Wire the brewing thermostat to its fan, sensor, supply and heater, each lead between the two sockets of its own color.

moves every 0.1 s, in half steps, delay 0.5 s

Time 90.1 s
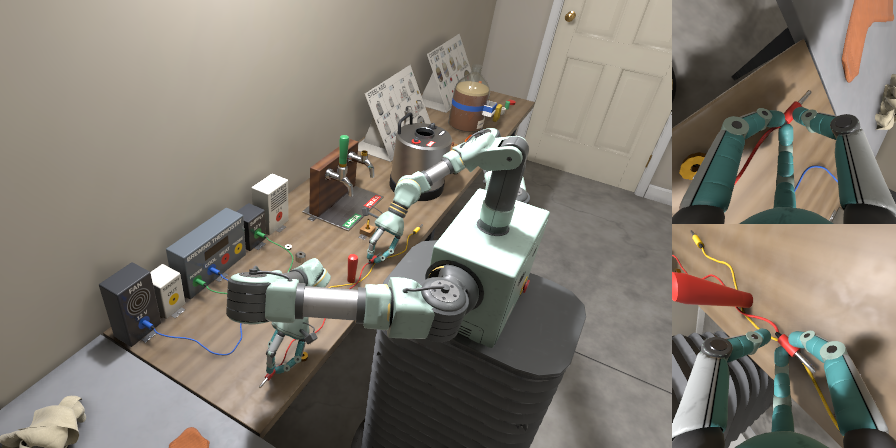C536 R541769573458577452551563558019t500474647i514507649m489503649e627690616 L474763458466577446460436435009t500520646i509497644m491498644e467683437

L511496506
hold
L502498498
hold
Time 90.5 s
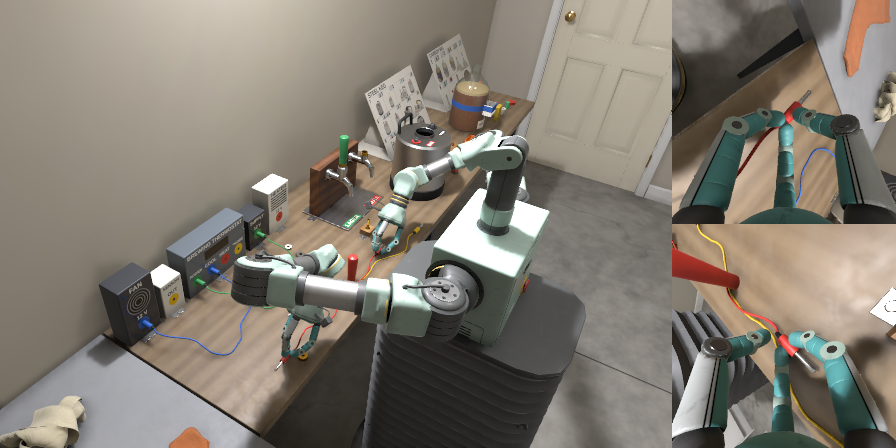C536 R547769585465576446541564564019t500474647i514507649m489503649e630691616 L483758468466577445460436435009t500520646i509497644m491498644e468682447

hold
R504496503500502500500 L506494501
R507494507500504500500 L513490504
R514494515500508500500 L527486511
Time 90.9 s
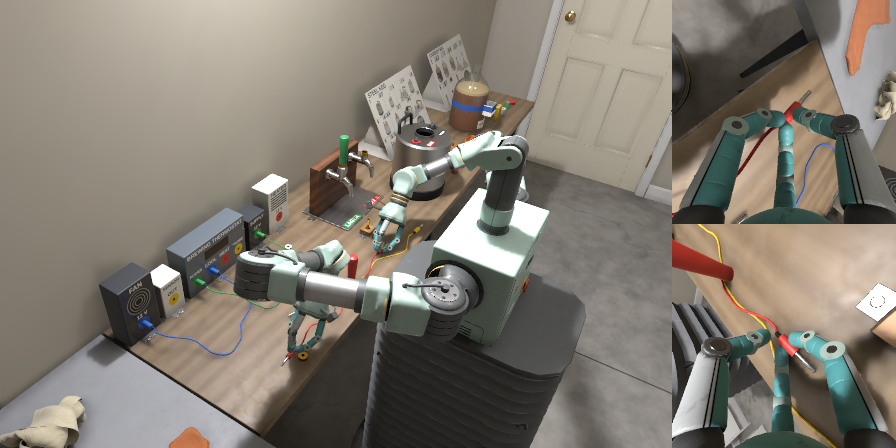C536 R548771587467576445539564566019t500474647i514507649m489503649e630691616 L486757470466577445460436435009t500520646i509497644m491498644e468682450

R519492521500510500500 L536482514
R522494526500512500500 L542478517
R522498526500512500500 L544478516
R520500524502510500500 L538480515
